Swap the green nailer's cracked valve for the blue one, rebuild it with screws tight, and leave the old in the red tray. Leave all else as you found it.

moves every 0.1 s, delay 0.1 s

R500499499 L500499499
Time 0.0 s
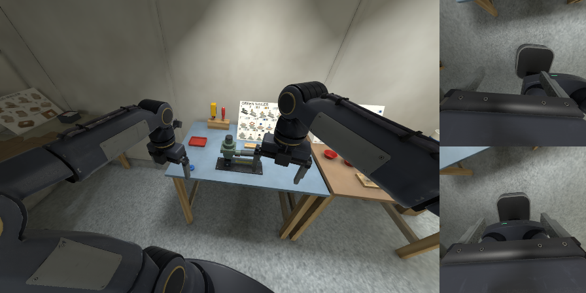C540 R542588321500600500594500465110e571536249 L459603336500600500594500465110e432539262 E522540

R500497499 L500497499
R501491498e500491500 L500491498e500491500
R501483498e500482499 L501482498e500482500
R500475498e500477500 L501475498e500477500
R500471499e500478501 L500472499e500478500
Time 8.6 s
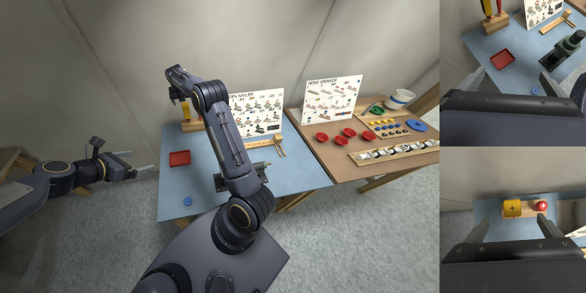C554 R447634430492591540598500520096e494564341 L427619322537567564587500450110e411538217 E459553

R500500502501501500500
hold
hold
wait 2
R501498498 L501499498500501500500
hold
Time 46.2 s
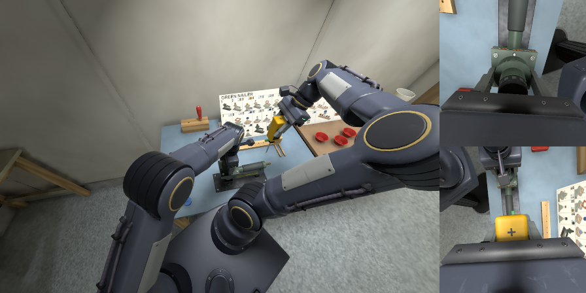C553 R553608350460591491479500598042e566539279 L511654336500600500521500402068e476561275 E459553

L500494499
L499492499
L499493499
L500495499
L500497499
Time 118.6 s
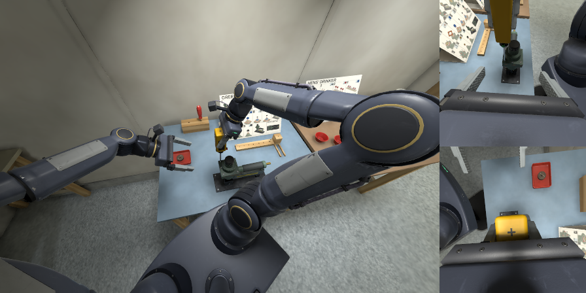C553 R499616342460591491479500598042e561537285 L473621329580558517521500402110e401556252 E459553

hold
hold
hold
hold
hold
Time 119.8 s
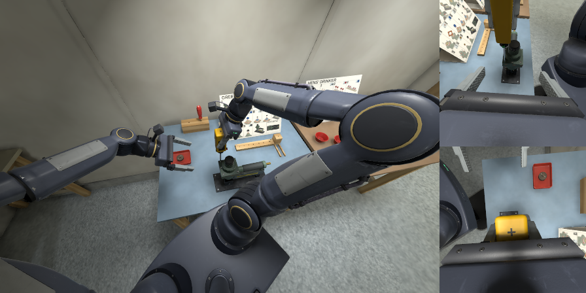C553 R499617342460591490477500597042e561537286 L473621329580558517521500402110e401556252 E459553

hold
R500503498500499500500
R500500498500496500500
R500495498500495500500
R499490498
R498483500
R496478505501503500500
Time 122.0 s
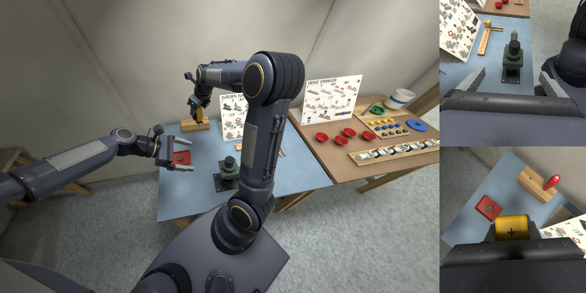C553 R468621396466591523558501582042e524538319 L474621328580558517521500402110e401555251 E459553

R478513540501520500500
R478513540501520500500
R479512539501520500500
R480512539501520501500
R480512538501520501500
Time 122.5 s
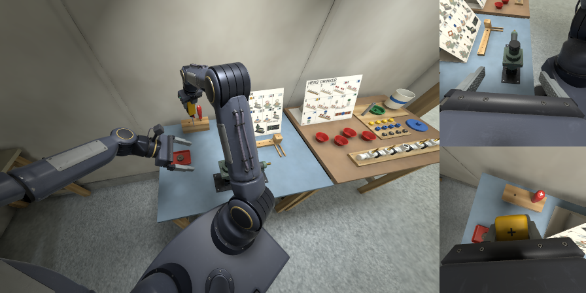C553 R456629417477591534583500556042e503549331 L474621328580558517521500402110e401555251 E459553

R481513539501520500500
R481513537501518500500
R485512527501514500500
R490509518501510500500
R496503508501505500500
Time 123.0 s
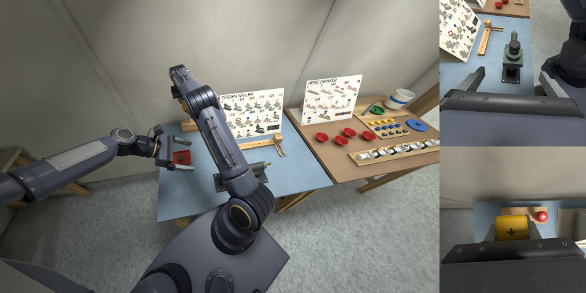C554 R446637437490591540597500524042e485575343 L474621328580558517521500402110e401555251 E459553

hold
hold
R500497498
hold
hold
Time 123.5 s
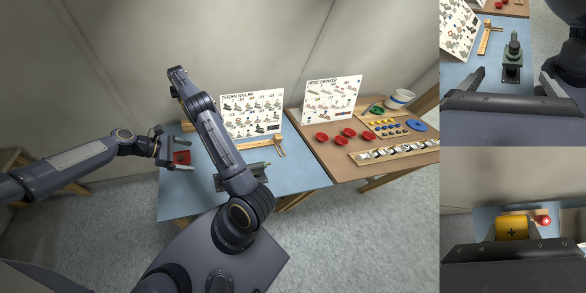C553 R445638439491591540598500522042e485577344 L474621328580558517521500402110e401555251 E459553

R501502498
R501507498
R501510498
R501512498
R500518498
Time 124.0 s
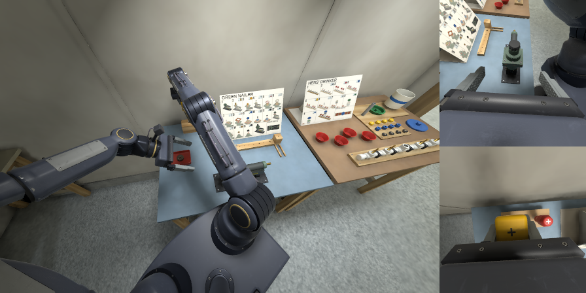C553 R445641439491591541598500522042e485577344 L474621328580558517521500402110e401555251 E459553

R500523498
R500526498
R500522498
R501517498
R501511498
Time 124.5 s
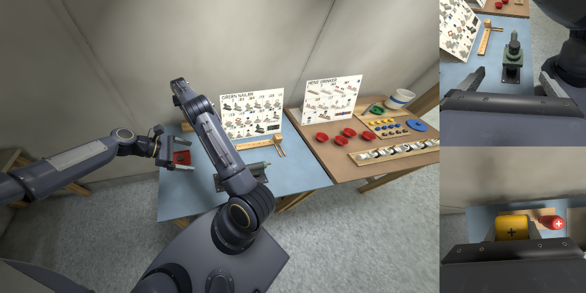C554 R445654439491591540598500522042e483582346 L474621328580558517521500402110e401555251 E459553

R500504498
hold
hold
hold
R500499499500500500520
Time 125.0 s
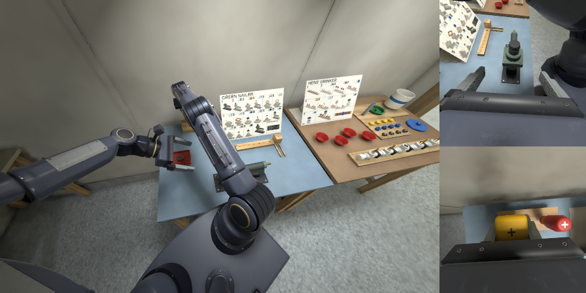C553 R445657439491591540598500522042e483582346 L474621328580558517521500402110e401555251 E459553

hold
hold
hold
hold
hold
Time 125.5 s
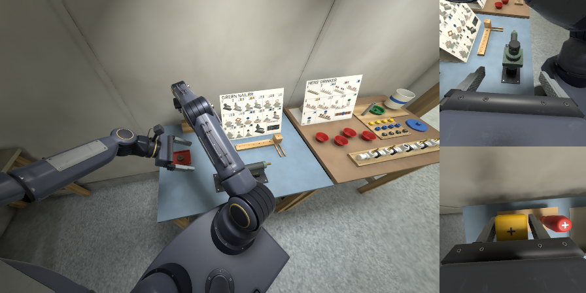C553 R445657439491591540598500522062e483583346 L474621328580558517521500402110e401555251 E459553

R501496497
R501490494
R502480490
R503469485
R504461481
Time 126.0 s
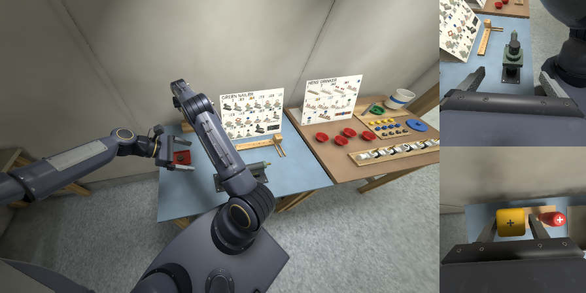C554 R446649435491591540598500522062e484575343 L474621328580558517521500402110e401555251 E459553

R504457479
R505457476e504467477
R507463473
R506472475
R505482481
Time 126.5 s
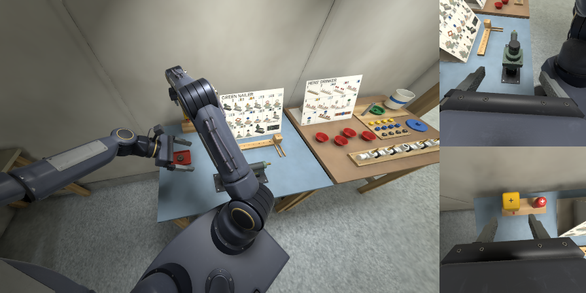C553 R448631424491591541598500522062e487560333 L474621328580558517521500402110e401555251 E459553

R502490489
R501495495
hold
hold
hold
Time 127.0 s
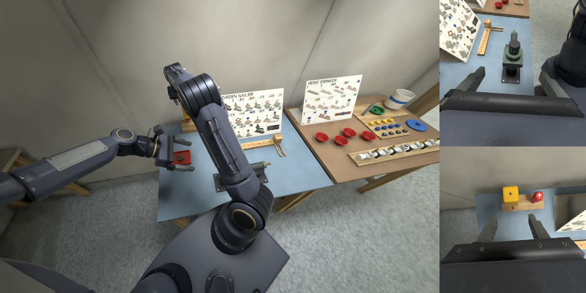C553 R449628421491591540598500522062e488555329 L474621328580558517521500402110e401555251 E459553

hold
hold
hold
hold
hold
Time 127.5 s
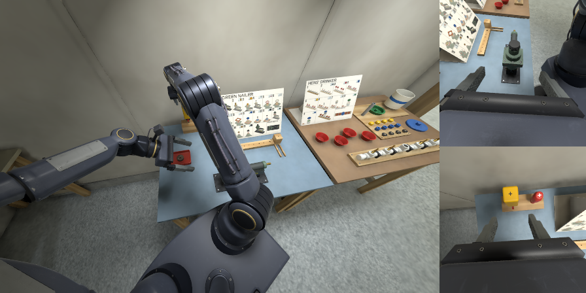C553 R449628421491591540598500522062e488555329 L474621328580558517521500402110e401555251 E459553

done
